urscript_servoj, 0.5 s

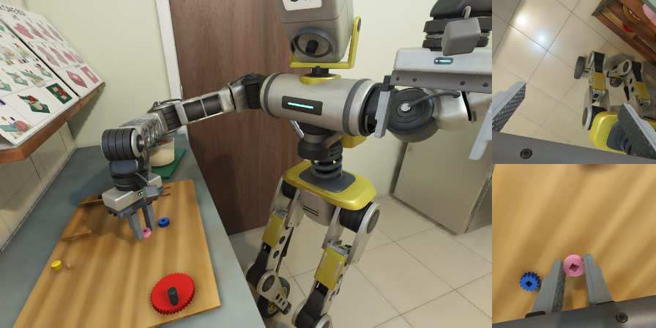R joints 76 29 -75 85 -103 97 -54, 500 -130 66, 1 0 -100, 95 30 1, 23. L joints 28 120 18 134 -36 101 -134, 195 281 309, 0 0 -100, 0 -100 0, 110. Torso joints 389. Base. Camera 613 359 441, -59 -67 -44, -74 67 -3
servoj([1.3320, 0.5073, -1.3102, 1.4892, -1.7985, 1.6863, -0.9353]) # right
rq_move(202) # right
servoj([0.4904, 2.1004, 0.3173, 2.3372, -0.6259, 1.7558, -2.3311]) # left
rq_move(0) # left
set_torso([0.389])
set_base([0.000, 0.000, 0.0000])

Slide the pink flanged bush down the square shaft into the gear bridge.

servoj([1.3054, 0.9085, -1.2284, 1.8254, -1.6911, 1.7371, -0.9163]) # right
rq_move(254) # right
set_base([0.000, 0.000, 0.0001])
